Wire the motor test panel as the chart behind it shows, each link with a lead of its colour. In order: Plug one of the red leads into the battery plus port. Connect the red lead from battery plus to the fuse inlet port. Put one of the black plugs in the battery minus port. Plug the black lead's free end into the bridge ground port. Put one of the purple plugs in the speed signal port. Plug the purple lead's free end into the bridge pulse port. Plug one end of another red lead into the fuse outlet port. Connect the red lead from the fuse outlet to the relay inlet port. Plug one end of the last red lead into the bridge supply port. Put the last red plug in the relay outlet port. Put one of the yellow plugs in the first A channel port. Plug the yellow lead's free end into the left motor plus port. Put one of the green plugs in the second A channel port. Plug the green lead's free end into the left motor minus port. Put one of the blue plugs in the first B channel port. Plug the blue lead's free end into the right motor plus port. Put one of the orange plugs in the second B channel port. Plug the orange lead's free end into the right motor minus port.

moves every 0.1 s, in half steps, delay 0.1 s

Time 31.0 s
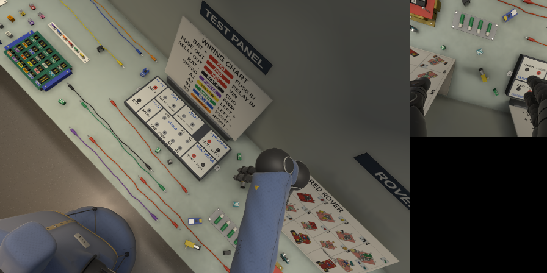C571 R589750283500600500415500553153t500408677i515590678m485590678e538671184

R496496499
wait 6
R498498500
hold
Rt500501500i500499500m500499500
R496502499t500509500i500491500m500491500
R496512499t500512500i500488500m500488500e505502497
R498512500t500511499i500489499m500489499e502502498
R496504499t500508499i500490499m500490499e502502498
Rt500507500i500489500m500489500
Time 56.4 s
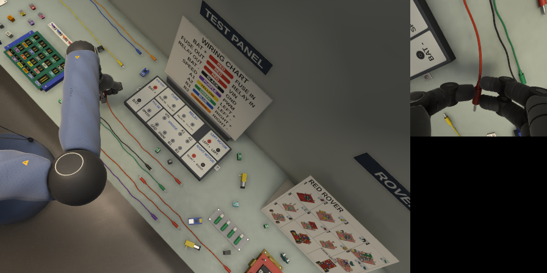C571 R441793384504599513403506478005t500484659i515511660m485511660e456667277

R459384512526580511500e491498431
R459384514526578515500e489480441
R456384516527576519500e487474442
R458384516528574522500e486474446
R459386514528572524500
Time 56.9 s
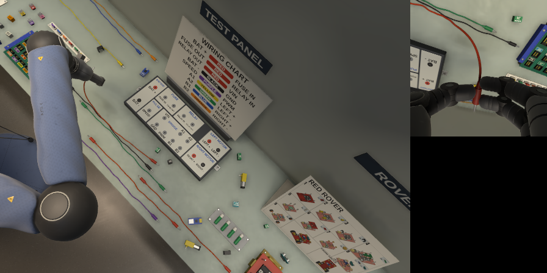C571 R431762388509594533413491549005t500484659i515511660m485511660e453665259

R469400514529572528500e489498449
R489426516532576533500
R521466520536578537500
R558516525537576542500
R586554527540574546500
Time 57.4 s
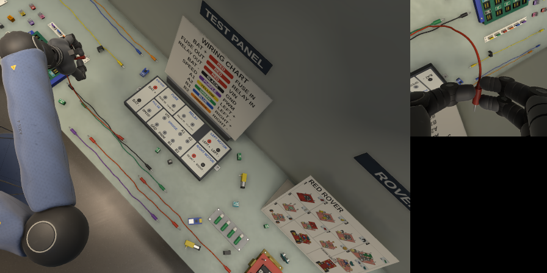C571 R429743393514584552472453584005t500484659i515511660m485511660e450665248

R599574525540572548500e485604428
R603578524541570551500
R603580526543568553500e481596441
R603580524544566557500
R605580524544562559500
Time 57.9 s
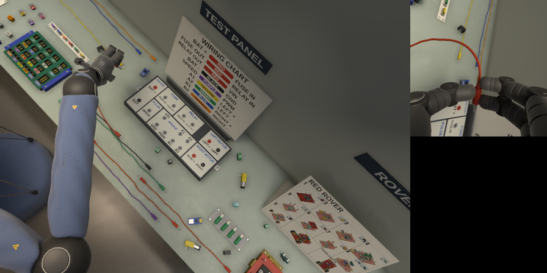C571 R456763401517569570550433555005t500484659i515511660m485511660e448689234

R605582524543558561500
R605584524545554564500e483592491
R596582520543548561500e485586503
R582578518537540552500e488580510
R562574514531530543500e489576514
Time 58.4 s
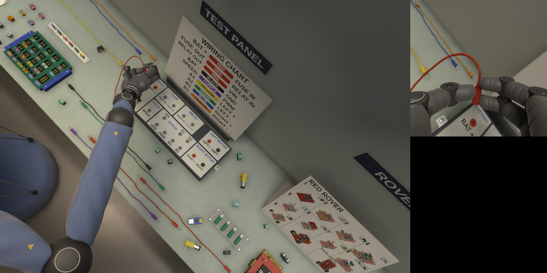C571 R483783408520551583595468497005t500484659i515511660m485511660e444711231

R543566510523520531500e491564517
R527554505515514519500e491548513
R516538503508508510500
R508522502505504505500
hold
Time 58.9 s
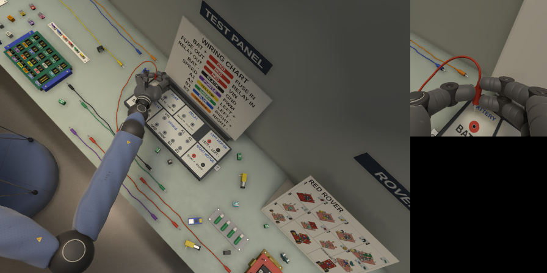C571 R493797410522543588598491480005t500484659i515511660m485511660e443725235

R498500502500502500500
hold
hold
hold
R497504495
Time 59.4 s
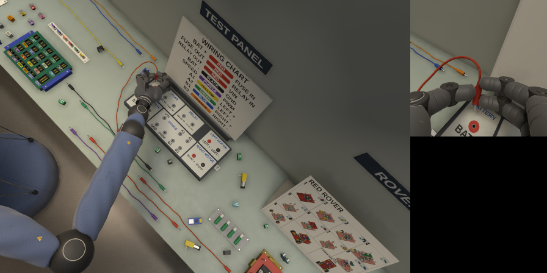C571 R493798410522543588597492479005t500484659i515511660m485511660e442726235

R498510491
R498514487
R496514487
R496514487500500498500
R498512489
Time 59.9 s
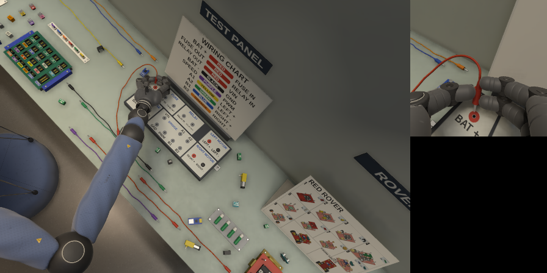C571 R493802407522543588597492479005t500484659i515511660m485511660e441727234

R497510495
R498510502
R498506502
R496502497
R496498491
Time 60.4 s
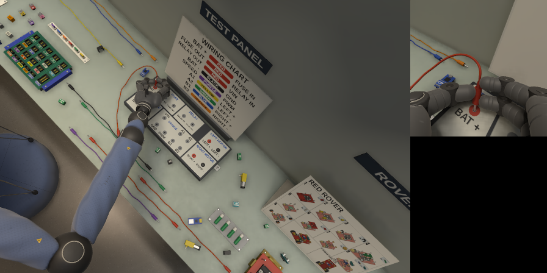C571 R493804406522542588597491479005t500484659i515511660m485511660e441729233

R494498489m500497499
R494498489i500497499m500497499
R494498487t500504498m500496499e500492492
R494498487498498500500t500505497m500496498
R496500487496500501500
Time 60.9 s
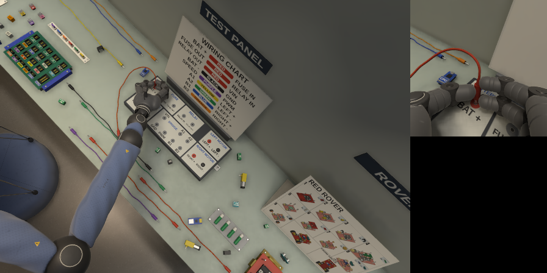C571 R492805403522543588598491480004t500484659i515510660m485511660e440727231

R496502491489500502500t500506497i500496499m500495498
R497506493483500503500
R499508496478500506500
R498510498478500506500
R498514498479500504500
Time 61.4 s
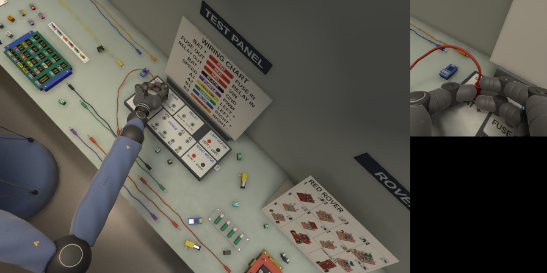C571 R492806402521555581598492481001t500485659i515510660m485506658e442723233

R498520498481500504500
R500520502485500503500
R500520502487500504500
hold
R498516500
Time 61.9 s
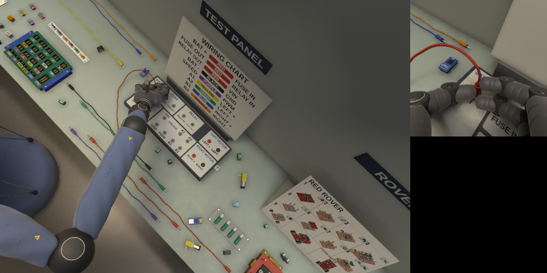C571 R492807401519563575598492482001t500484659i515510658m485506658e445720237

R496508499500500498500
R498498502504500499500
R498492502504500499500
R497486504
hold
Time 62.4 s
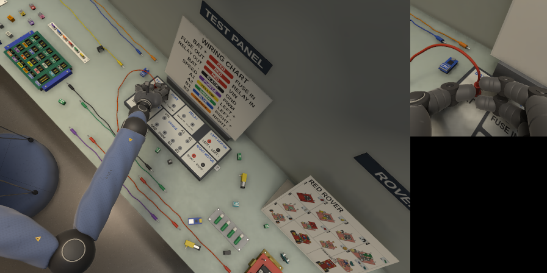C571 R492807401519562576598492482001t500485659i515510660m485506658e444721235

R497488504
hold
Rt500506497i500495498m500499500
R498496500
hold
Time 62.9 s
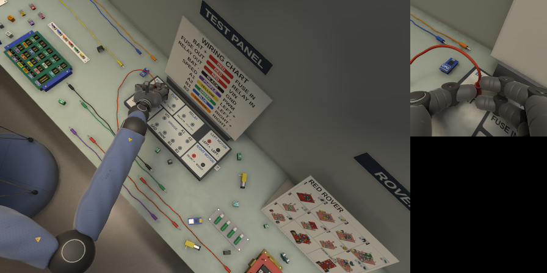C571 R492806401519562576598492482000t500485659i515510661m485505658e444720235

R498496502i500494498
Rt500506497
R498496500i500493497
hold
hold
R498498502
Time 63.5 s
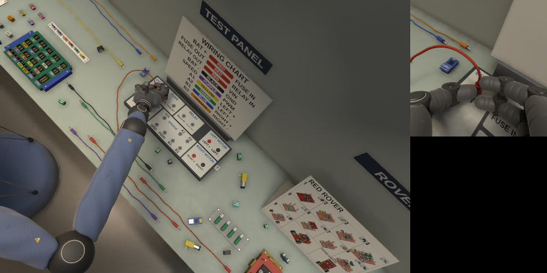C571 R492806401519562576598492482000t500486660i515510661m485505658e444720235

Rm500499500
R500496502t500504496i500496497m500501500
R499492506t500497499i500504499m500509502
Rt500491499i500512499m500517502
R499492504t500489501i500514500m500518502
Rt500491500i500511500
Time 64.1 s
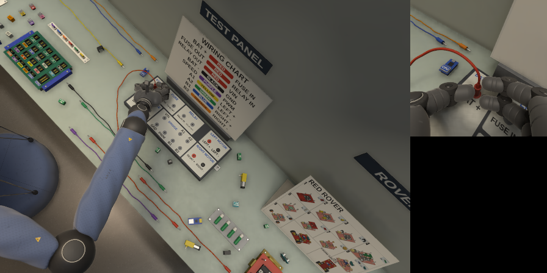C571 R492806401519562576598492482013t500481659i515517660m485515660e444720235

Rm500506500
hold
hold
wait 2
R496494497
R495490493
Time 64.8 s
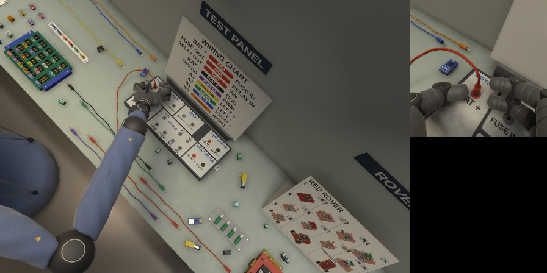C571 R492805401519562576598492482028t500474658i515525660m485524660e444720235

R494476487
R492462480
R485444471496500499500
R479430459490498500500e495454464
R462434446478492500500e499438471
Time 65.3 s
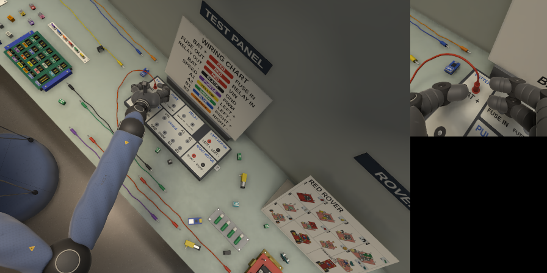C571 R489794394519564574598491482028t500474658i515525660m485524660e442714228

R446450431462488499500e505432485
R430470419447484500500e513434507
R420488409436480502500e523432531
R418504407434476504500e527440548
R422518410436476504500e529454561
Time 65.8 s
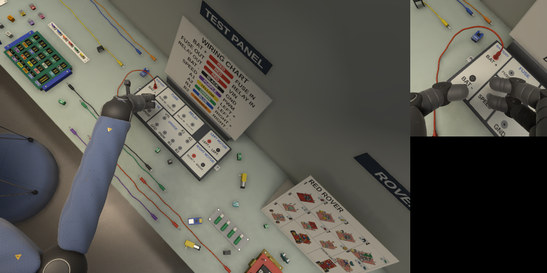C571 R473788374512588547599487500028t500474658i515525660m485524660e444700227

R430540419444478507500e529472571
R442564432451482509500e527488572
R453574448460486507500e524490568
R463570460468490506500e519494559
R473554472479492504500e514498545
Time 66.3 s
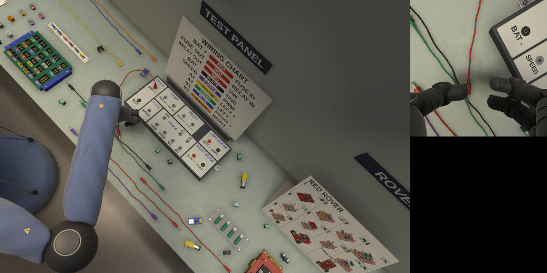C571 R458803354502600508598496520028t500474658i515525660m485524660e450692241

R481532482487494504500e508498530
R489514492492498500500e506494522
hold
hold
R498500500t500502500i500499500m500499500
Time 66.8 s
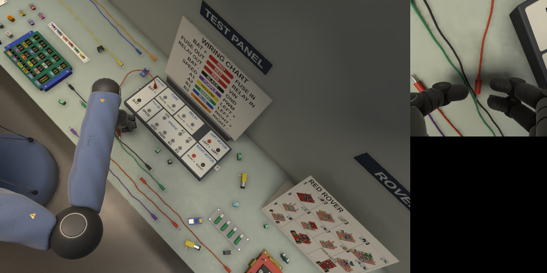C571 R455810351501600500597500523028t500474658i515525660m485524660e453691249

R498516498500502500500t500506500i500495500m500495500
R498534498
R498538498500502500500i500495500m500495500
R498530500t500503500i500495500m500495500
R498518502i500495500m500495500
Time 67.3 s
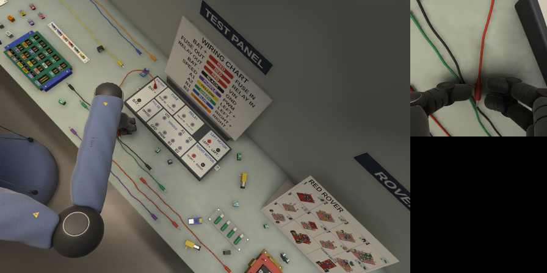C571 R455817350500600499598500522018t500479659i515520660m485519660e453694249

R498508502t500503500i500495500m500495500
Rt500503500i500495500m500495500
Rt500503501i500495500m500495500
Rt500503501i500495500m500495500
Rt500500501i500495500m500498500
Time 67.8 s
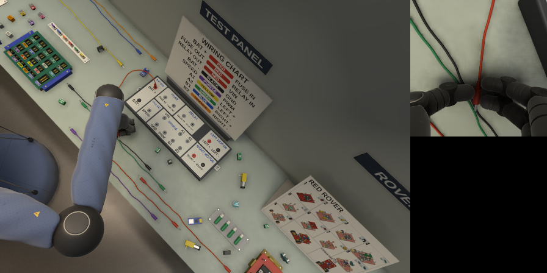C571 R455819350500600500598500522006t500483658i515512660m485512661e453696250

Rt500499500i500495500m500500499
R498502500t500501500i500499500m500499499
Rt500503499i500499499m500497499
Rt500504499m500496499
R498500500
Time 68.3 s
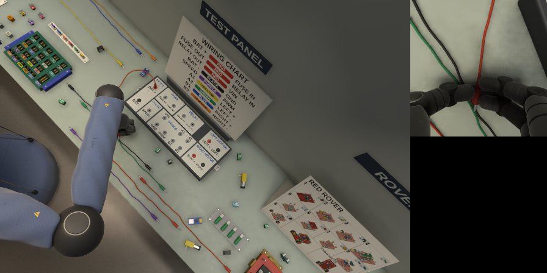C571 R455819350500600500598500522005t500483658i515509660m485511660e452696250

R498494500i500498499
R500486502
R503470505504502499500t500503499m500497499
R510450510509504498500t500504498i500497498m500496498e495476475
R526428521519508496500
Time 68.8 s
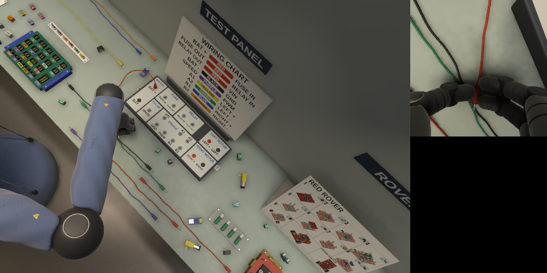C571 R456815351501600502598499521004t500484658i515509660m485510660e452695248

R542410537527510495500
R553398545536512495500t500505498i500496498m500495498
R560392550542514494500e474484426
R563390553544516494500e473488430
R563392555544516494500e474498436
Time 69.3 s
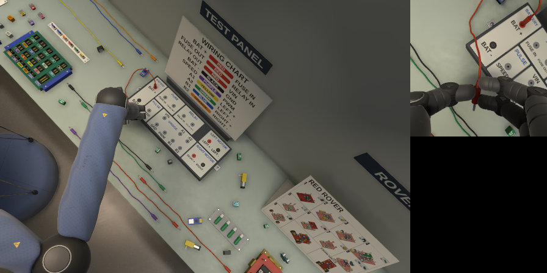C571 R470790362507595530599490508003t500484659i515509660m485510660e448688234

R563406555546514495500
R564428557548514495500
R571472565551514498500e481544464
R574520571555514500500e486566479
R574554573555512500500e491582494
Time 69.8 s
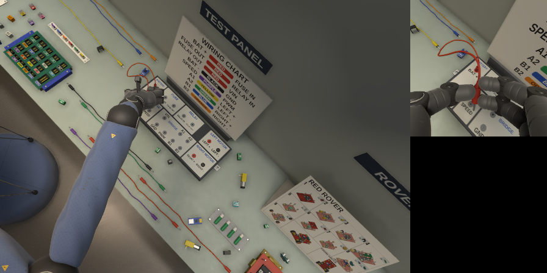C571 R489773379516575564599488490003t500484659i515509660m485510660e442692222

R568570570553512500500e496594511
R554572557545510498500e498592522
R539574540535508499500e497582524
R522572525523504498500
R510566512515504499500
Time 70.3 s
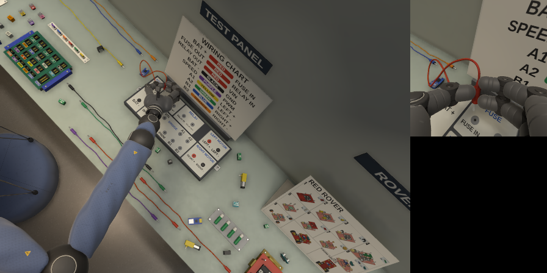C571 R504791395521547586598495479003t500484659i515509660m485510660e442712226

R503550507
R499534504504502499500
R497516504
R496506501
hold
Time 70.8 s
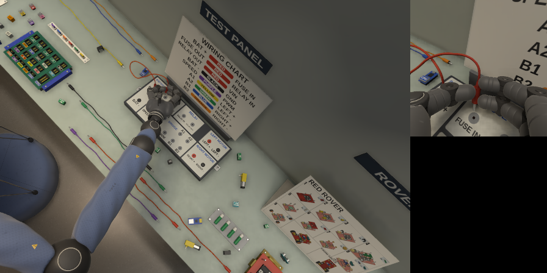C571 R505801396522542588597496477003t500484659i515509660m485510660e442721229

hold
hold
R496500497498498498500
R495504493499498496500
R496504489499498494500
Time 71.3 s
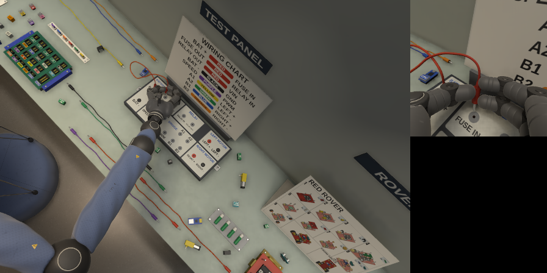C571 R505801396522543588597495478003t500484659i515509660m485510660e441721229

R496506491499498494500
R497506495
R498508500
R498506500
R496502497
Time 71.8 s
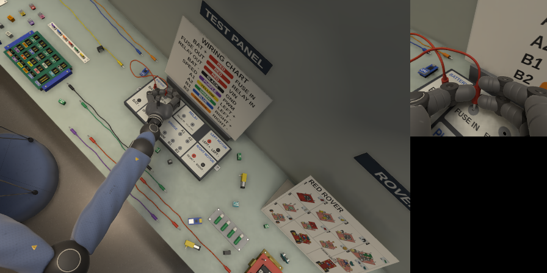C571 R505804395522542588597492479003t500484659i515509660m485509660e441722229

R495498495e502498502
R496498491
R496498487
R495500485
R495500485498500500500
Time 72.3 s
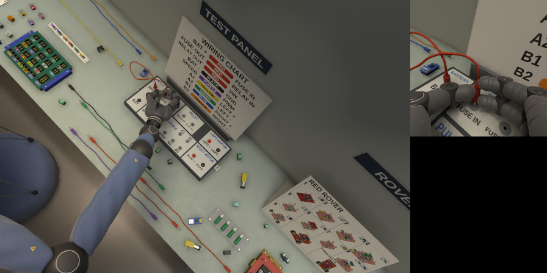C571 R504804393522542588597492479004t500483659i515509660m485510661e440721228

R496500487494500501500
R497502493489500502500
R498506498483500503500t500507496m500496498
R496508497479500504500
R496508497478500506500
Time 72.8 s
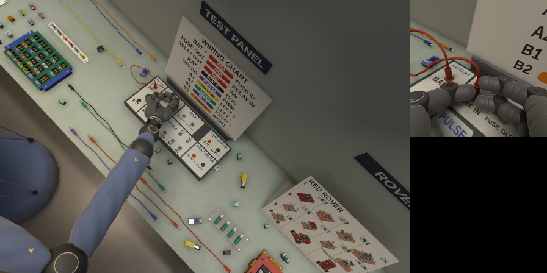C571 R504805390522550584598492480001t500484660i515509659m485505658e441719227

R498512498478500506500
R498518498481500504500
R498522498485500503500
R498522500489500502500
R498516500491500502500
